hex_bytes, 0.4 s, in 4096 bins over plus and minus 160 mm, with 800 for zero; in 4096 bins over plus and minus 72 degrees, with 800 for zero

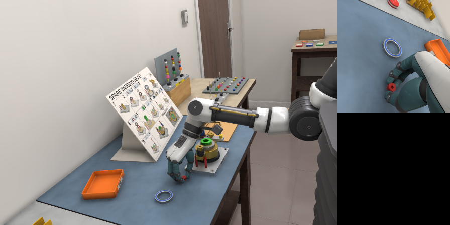R -23 553 809, 0 100 0, -84 0 -54, 11, tips 14 33 124, 23 59 125, 5 59 125, -10 43 56, -22 42 51. Base. Camera 567, -5 37 93, 99 13 0

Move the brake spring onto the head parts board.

7E17DA5A97FF80282AC5780A7D780280083280080D82C7FF8047E48448077E4842800800800
